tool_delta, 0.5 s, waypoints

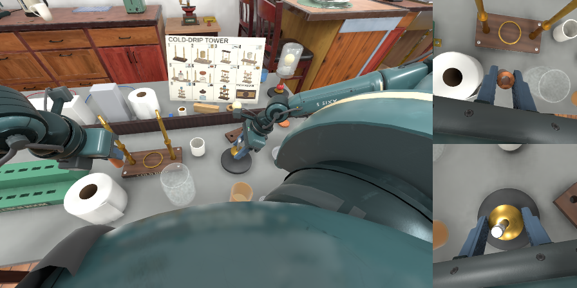R 77 464 361, -44 90 1, 2 0 100, 50. L -251 312 227, -2 91 42, 100 0 4, 22. Base. Head -38 50. Camera 540, 0 77 64, 100 0 0

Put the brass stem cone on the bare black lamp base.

R482500536500500500496 L500500500500500500494 B500500500 E500500
